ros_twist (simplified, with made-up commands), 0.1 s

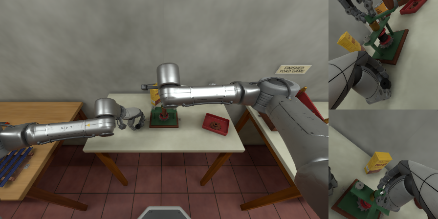R 610 1 904, -3 -2 -100, 100 2 -3, 16, tips 16 33 134, 26 65 135, 7 65 135, -11 47 60. L 553 144 781, 0 0 -100, -75 66 0, 24, tips 15 -28 134, 26 -69 135, 7 -69 136, -11 -44 71. Base. Head 0 46. Camera 137 1 1342, 69 0 -72, 0 -100 0

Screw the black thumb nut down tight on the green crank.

right_twist: {linear: {x: 0.001, y: -0.002, z: -0.031}, angular: {x: 0.00, y: 0.00, z: 0.00}}
right_gripper: {position: 0.001}
right_thumb: {thumb_x: 0.000, thumb_y: 0.000, thumb_z: 0.000}
right_index: {index_x: 0.000, index_y: 0.000, index_z: 0.000}
right_middle: {middle_x: 0.000, middle_y: 0.000, middle_z: 0.000}
right_ring: {ring_x: 0.000, ring_y: 0.000, ring_z: 0.000}
left_twist: {linear: {x: 0.000, y: 0.000, z: 0.000}, angular: {x: 0.00, y: 0.00, z: 0.00}}
left_gripper: {position: 0.008}
left_thumb: {thumb_x: 0.010, thumb_y: -0.080, thumb_z: -0.009}
left_index: {index_x: 0.002, index_y: 0.033, index_z: -0.008}
left_middle: {middle_x: -0.007, middle_y: 0.030, middle_z: -0.011}
left_ring: {ring_x: 0.000, ring_y: 0.003, ring_z: -0.018}
cmd_vel: {linear: {x: 0.000, y: 0.000}, angular: {z: 0.00}}
head: {pan: 0.00, tilt: 0.00}
